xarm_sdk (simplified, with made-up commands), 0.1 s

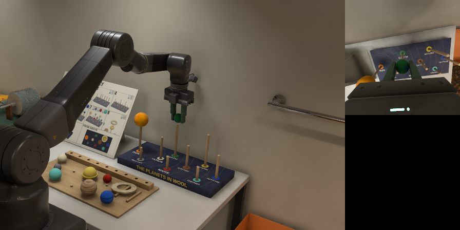R 822 -8 191, 8 -1 -100, -10 -100 0, 35. Base. Camera -483 -713 731, 82 46 -34, 51 -86 7
arm.set_servo_cartesian([822.0, -8.4, 190.9, -180.0, -4.8, -5.7])
arm.set_gripper_position(269)
base.move(0.0, 0.0, 0.0)

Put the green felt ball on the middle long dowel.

arm.set_servo_cartesian([821.8, -8.0, 188.6, -180.0, -4.9, -5.7])
arm.set_gripper_position(263)
base.move(0.1, 0.0, 0.0)
